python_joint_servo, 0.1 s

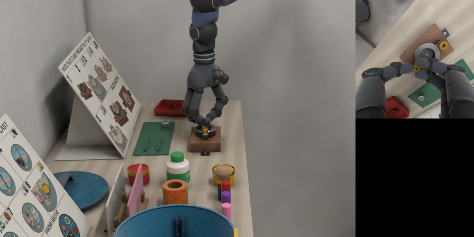R joints 112 51 -118 108 -76 9 95, 725 -363 854, 0 0 -100, 64 77 0, 3, tips 0 -15 159, 15 10 159, -15 11 160. Torso joints 585. Base. Camera 495 1182 1459, 19 -92 -36, -98 -18 -5
arm.servo_j([1.950, 0.896, -2.062, 1.888, -1.323, 0.157, 1.652])
arm.gripper.move(0.003)
arm.move_thumb(0.000, -0.015, 0.159)
arm.move_index(0.015, 0.010, 0.159)
arm.move_middle(-0.015, 0.011, 0.160)
torso.move(0.585)
base.move(0.000, 0.000, 0.000)

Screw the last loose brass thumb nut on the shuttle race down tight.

arm.servo_j([1.932, 0.900, -2.034, 1.884, -1.340, 0.153, 2.068])
arm.gripper.move(0.000)
arm.move_thumb(0.000, -0.009, 0.155)
arm.move_index(0.015, 0.006, 0.157)
arm.move_middle(-0.015, 0.007, 0.158)
